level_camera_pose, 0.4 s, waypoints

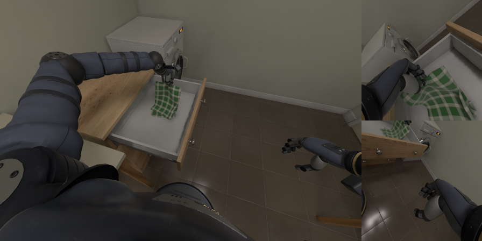R 390 419 132, 0 100 0, -22 0 98, 40, tips 14 19 124, 21 74 125, 4 75 125, -12 75 122, -28 77 109. L -71 483 604, -2 100 -5, -31 -5 -95, 0, tips 17 -46 121, 23 -61 126, 4 -60 125, -13 -55 122, -28 -56 110. Base. Head 18 55. Camera 1302, 0 82 57, 100 0 0
R597605283500600500478500598040t500500500i500500500m500500500r500500500l500500500 L482621401498600495469495405000t500500500i500500500m500500500r500500500l500500500 B500500500 E500500

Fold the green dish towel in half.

L481610392499600496469496405000t503471483i497521490m501511495r501500500
